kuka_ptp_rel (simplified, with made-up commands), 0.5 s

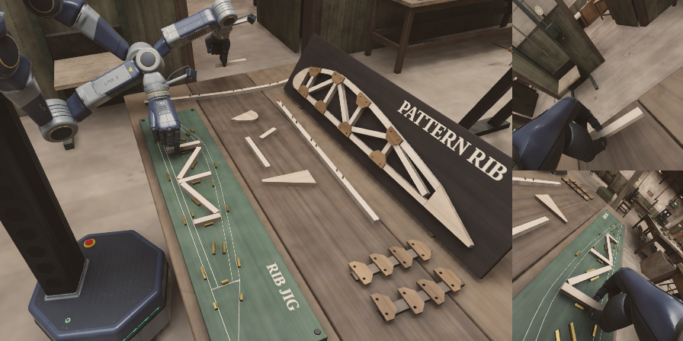R joints -80 34 58 94 -69 -107 79, 403 -97 43, 0 0 -100, 22 -97 0, 2, tips 15 34 124, 16 57 125, 7 45 63, -10 42 56, -22 41 51. L joints 1 52 9 58 -46 -108 83, 567 367 90, 0 0 -100, 24 -97 0, 2, tips 15 -34 124, 16 -57 125, 6 -45 63, -10 -43 56, -22 -42 51. Torso joints 625. Base. Camera 532 -1007 659, 8 78 -62, 99 -12 -2

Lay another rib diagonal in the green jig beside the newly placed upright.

R: PTP_REL {A1 -1.56, A2 0.41, A3 2.73, A4 -0.56, A5 -0.56, A6 1.77, A7 0.55}
R: GRIP(4.8)
R: SET_thumb({thumb_x -1.7, thumb_y -18.1, thumb_z 5.3})
R: SET_index({index_x -2.8, index_y 19.1, index_z 6.9})
L: PTP_REL {A1 0.01, A2 0.05, A3 -0.01, A4 0.04, A5 -0.01, A6 -0.06, A7 -0.07}
L: GRIP(0.0)
